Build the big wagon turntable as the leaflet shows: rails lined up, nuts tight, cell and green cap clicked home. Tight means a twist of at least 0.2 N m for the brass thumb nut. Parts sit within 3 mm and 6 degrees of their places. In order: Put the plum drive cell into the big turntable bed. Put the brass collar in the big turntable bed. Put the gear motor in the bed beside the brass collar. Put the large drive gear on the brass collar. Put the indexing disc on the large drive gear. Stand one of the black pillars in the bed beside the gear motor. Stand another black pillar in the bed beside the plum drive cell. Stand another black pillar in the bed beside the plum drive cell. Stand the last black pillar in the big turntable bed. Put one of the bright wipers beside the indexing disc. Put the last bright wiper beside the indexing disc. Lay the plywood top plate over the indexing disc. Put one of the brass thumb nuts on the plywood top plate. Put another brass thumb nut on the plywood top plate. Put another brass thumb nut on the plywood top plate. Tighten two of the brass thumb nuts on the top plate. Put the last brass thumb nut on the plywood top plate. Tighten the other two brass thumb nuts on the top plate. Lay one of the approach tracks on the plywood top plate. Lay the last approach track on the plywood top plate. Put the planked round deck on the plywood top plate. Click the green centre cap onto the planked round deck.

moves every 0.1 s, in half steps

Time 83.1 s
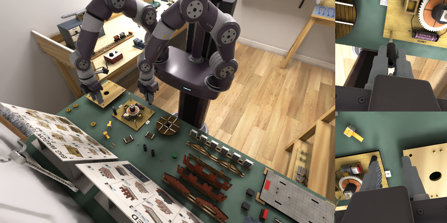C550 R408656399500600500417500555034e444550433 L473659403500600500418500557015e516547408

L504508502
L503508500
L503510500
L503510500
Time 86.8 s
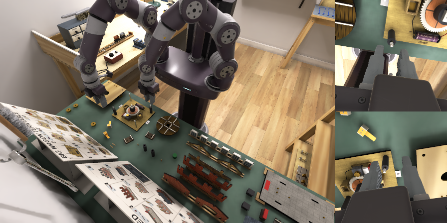C550 R415657393500600500417500555034e447550430 L473657402499600500418499557024e516548408

R576508439 L527408480
R582508433 L546422464500500497504
R586510431 L565448450
R586510431 L576472441500500497503
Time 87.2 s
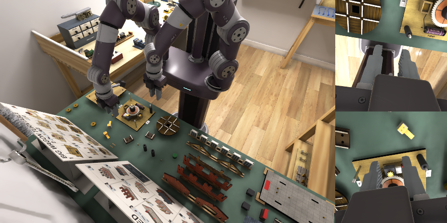C550 R432659379500600501417499555034e455552422 L484643394499600500418499557031e531539407

R583510431 L581488437
R584510432 L582496436
R586510431 L582500436
R584510432 L580500440499500498503
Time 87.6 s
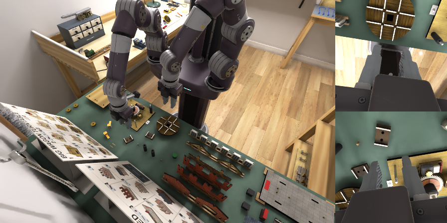C550 R450661364499600501417499555034e464556413 L501643381499600501418499557034e542536405

R583510431 L573498447
R581510432 L562498453
R573512441 L546500464
R561514451 L533500475
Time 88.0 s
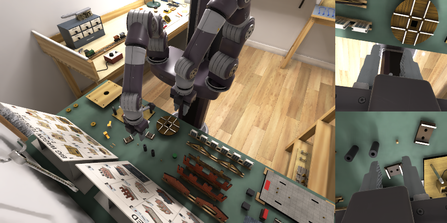C550 R466664351499600501417499555034e472563405 L513643371499600501418499557034e548535403

R544516463 L518498487
R529514476
R515508490
hold
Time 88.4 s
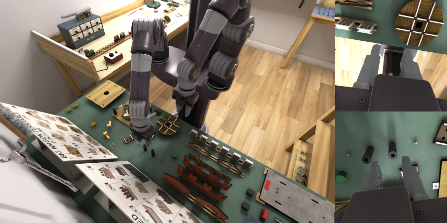C550 R472667346500600500417499555034e476567401 L514643370500600500418500557034e548535403

hold
R498498501
hold
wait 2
R497498503
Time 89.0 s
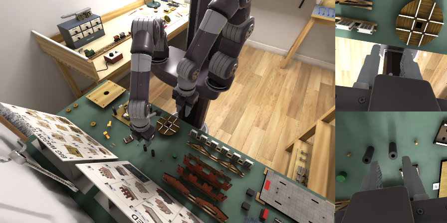C550 R472667346500600500417500555034e476567401 L514643370500600500418500557034e548535403

hold
hold
hold
R497514503 L500500503
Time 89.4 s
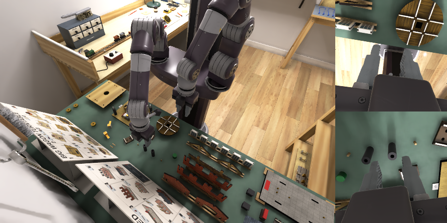C550 R471667346500600500417500555034e476567401 L514643370500600500418500557034e548535403

R494528502500502500500
R496540501
R498544501 L498498501
R500540503
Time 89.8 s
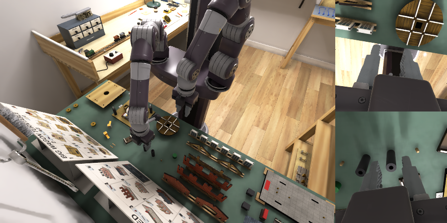C550 R470676346500600500417500556034e475572398 L514643370500600500418500557034e548535403

R500530503
R500516503
hold
hold
R500498503500500500473
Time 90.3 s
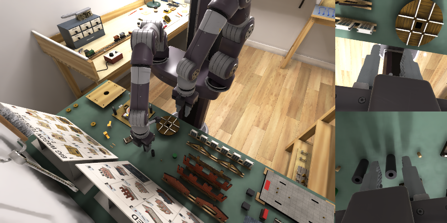C550 R470679346500600500417500556034e475575397 L514643370500600500418500557034e548535403

hold
R501498502
hold
hold
hold
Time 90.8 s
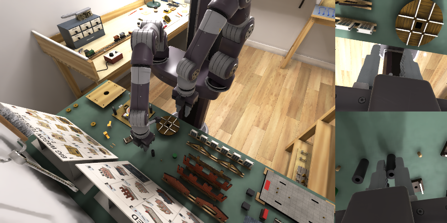C550 R471679346500600500417500556015e475575397 L514643370500600500418500557034e548535403

R500476503
R500452503
R498428507
R494414518
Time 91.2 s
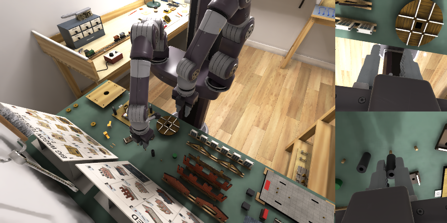C550 R470671346500600500417500556015e475569400 L514643370500600500418500557034e548535403

R485414544
R475426570
R468452589
R463478605
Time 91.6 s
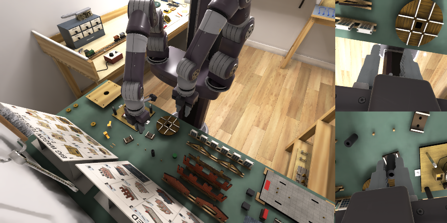C550 R466656359500600499417500556015e473554412 L514643370500600500418500557034e548535403

R461494609
R460496612
R460498612
R460498612
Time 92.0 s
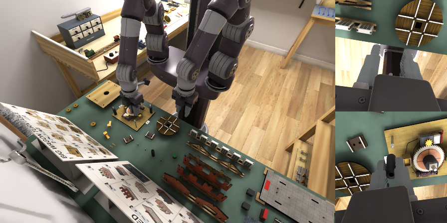C550 R457655382500600499417501556015e469545426 L514643370500600501418500557034e548535403

R460500612
R460500612
R460500612
R464500609
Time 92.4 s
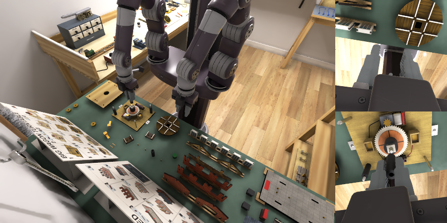C550 R448655405501600499417501556015e466540440 L514643370500600500418500557034e548535403

R466502599 L501498502
R470506585
R476512565
R486516543
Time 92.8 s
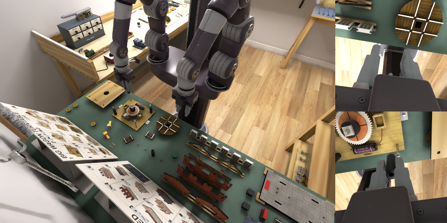C550 R442656423501600499417501556015e464538448 L514643371500600500418500557034e548535403

R492512522
hold
hold
hold
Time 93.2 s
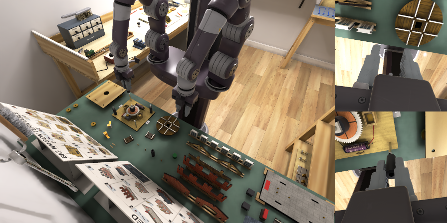C550 R441658426500600500417500556015e463539448 L514643370500600500418500557034e548535403

hold
hold
R503500500
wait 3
R500500500
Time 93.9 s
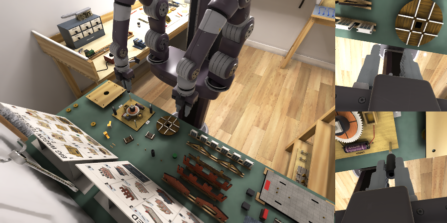C550 R441658426500600500417500556015e463539448 L514643370500600500418500557034e548535403

R503506500
R503508500
R503508500
R500508500
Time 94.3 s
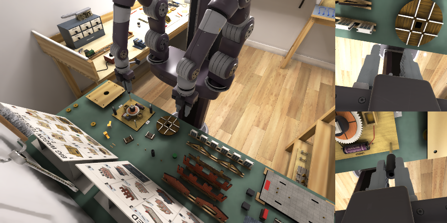C550 R442660426501600500417500556015e462540447 L514643370500600500418500557034e548535403

R500510500
R500508500
R501508502
R501508502
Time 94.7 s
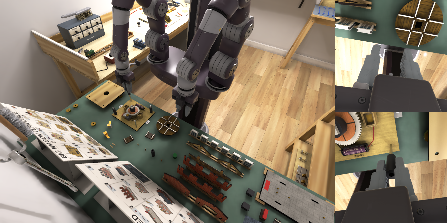C550 R442662426500600500417500556015e460541446 L514643370500600500418500557034e548535403

R501510502
R502510499
R502508499
R501506502
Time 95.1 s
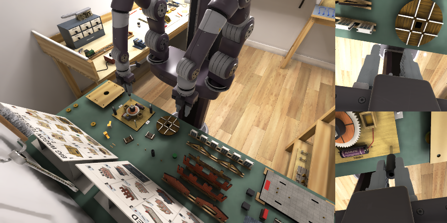C550 R442664425500600500417500556015e459542444 L514643370500600500418500557034e548535403

hold
R501500502
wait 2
R501510502
R501522502
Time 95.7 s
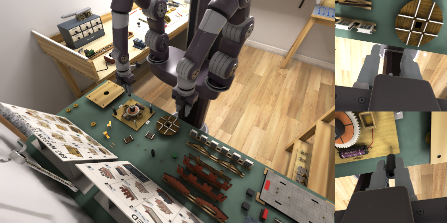C550 R442666426500600500417500556015e458543443 L514643370500600500418500557034e548535403

R500530500
R500534500
R500534500
R501530502
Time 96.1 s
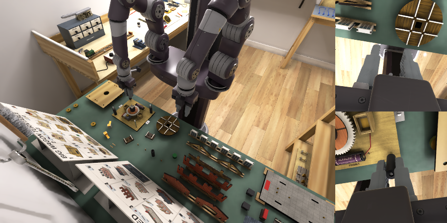C550 R442673426501600500417500556015e453548438 L514643370500600500418500557034e548535403

R501522502
R501514502
R500508500
R500506500
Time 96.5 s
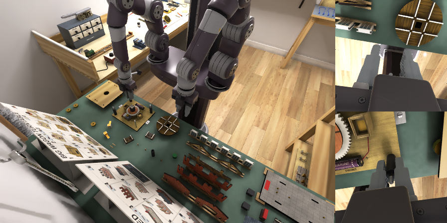C550 R442677426501600500417500556015e451551436 L514643370500600500418500557034e548535403

hold
hold
hold
R500502500500500500510 L487508488
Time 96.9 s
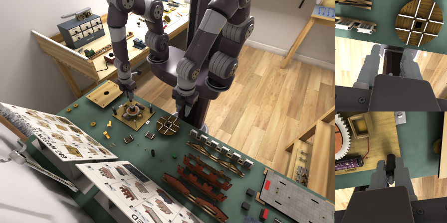C550 R442677426500600500417500556015e451551436 L514643371500600500418500557034e548535403

R500500500500500500509 L470518473e463508466
L454528458e445516450
R500494500 L442534447e438528442
R501480502 L434540438
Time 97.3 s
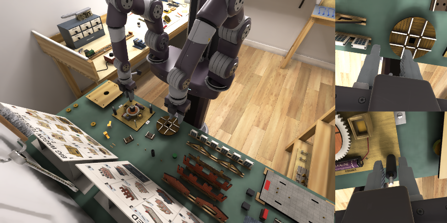C550 R441677426501600500417500556024e451551435 L505648362501600501418500557034e538539393

R500460500 L429544434
R497442497500496500500 L426546431
R489430491500492500503 L428546433
R471426478500482500500 L433544439
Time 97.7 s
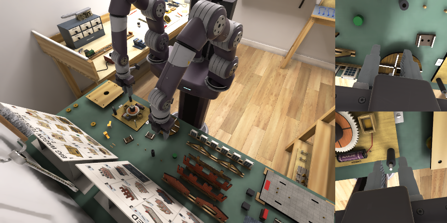C550 R440666424500600500416500553027e457543442 L489658347501600501418500557034e523551380

R452432462500470500503 L443540448
R435454447502460499500 L458534462
R426478442503456500503 L475528477
R420492439501454502500 L488516489
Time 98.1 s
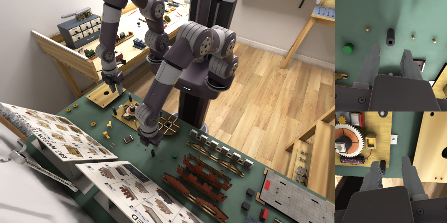C550 R427656414501600501404500529033e455542442 L480666338501600501418500557034e516561373

R424498441498454501500
R432498447498458501500
R441498455498464501503
R455498465498472501500 L501498502
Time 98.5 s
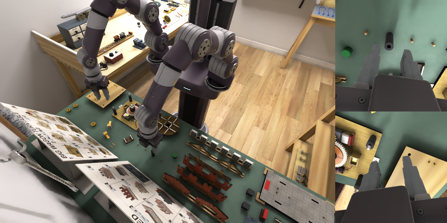C550 R412656402501600501400501499036e447548435 L479666338500600500418500557034e516561372

R469498476497482503500
R486498486497490503500
hold
hold
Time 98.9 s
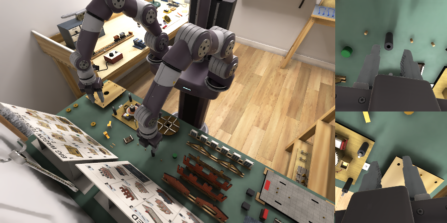C550 R408656399500600499401500490036e444550433 L479666338500600500418500557034e515561373

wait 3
R501498502 L503498500
hold
L503498500
hold
hold
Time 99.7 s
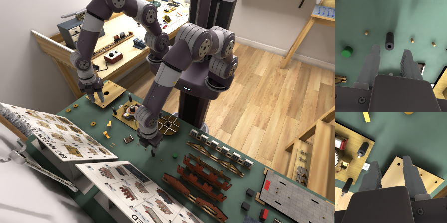C550 R408656399500600499401500490036e444550433 L479666338500600500418500557034e516561372

Re504510502 L506512500e502514499
L507528499498498501500
L507540499
L503542500
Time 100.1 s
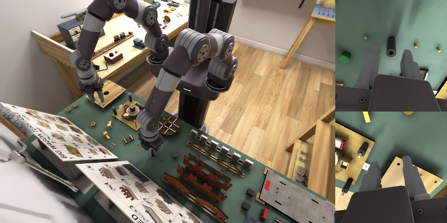C550 R408655399500600499401500490036e445550434 L480673338500600500417500556034e515565371

L503540500500500500500
L501528502
L501514502
hold
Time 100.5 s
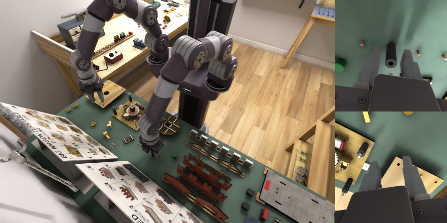C550 R408656399500600499401500490036e445551434 L480679338500600500417500556034e513569370

hold
L503498500500500500473
hold
hold
hold
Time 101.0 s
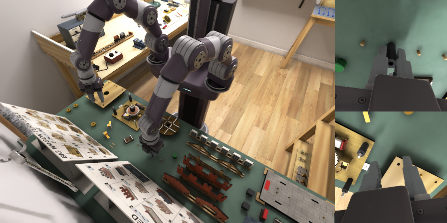C550 R408656399500600499401500490036e445551434 L480679338500600500417500556015e513569370

hold
hold
L501478502
L501454502
L498430504500504500500
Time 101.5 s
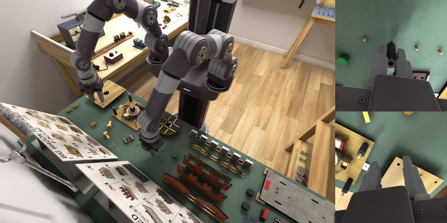C550 R408656399500600499401500490036e445551434 L480672338500600500418500557015e515566371

L493418514500512500500
L478416536500530500500
L464426559502550499500
L452452580502566499500
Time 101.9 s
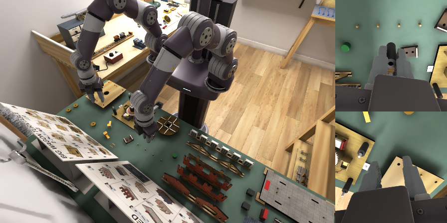C550 R408656399500600499401500490036e445551434 L474656347500600499436500577015e517556379

L444478589502576499500
L441492594502582499500
L442498596503582500500
L448504588501574502500
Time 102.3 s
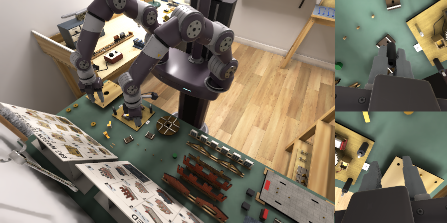C550 R408656399500600499401500490036e445551434 L462654366501600499489501599015e512555389

L455508574501564502500
L467514554501548502500
L480516535501532502500
L491512518501516502500
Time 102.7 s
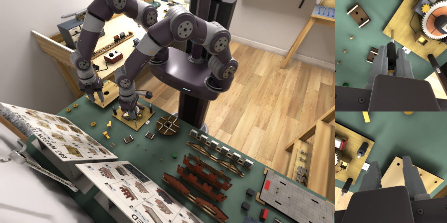C550 R408656399500600499401500490036e445551434 L455657376500600500520500598015e507557395

hold
hold
hold
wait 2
L503502500
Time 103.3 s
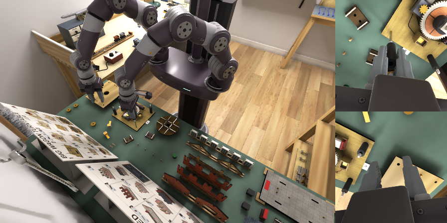C550 R408656399500600499401500490036e445551434 L455658377500600500520500598015e506557395

L504506499
L504508499
L506508500
L503508500
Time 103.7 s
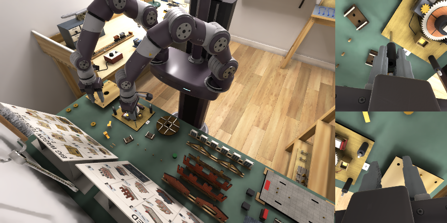C550 R408656399500600499401500490036e445551434 L455660376500600500520500598015e506558395

L503508500
L503510500
L503510500
L503508500
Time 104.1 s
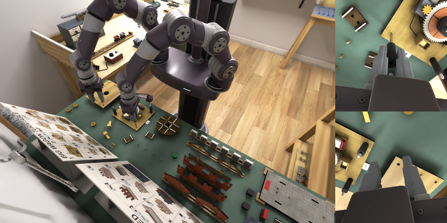C550 R408656399500600499401500490036e445551434 L455662376500600500520500598015e505560394

L501508502
L501508502
L503508500
hold
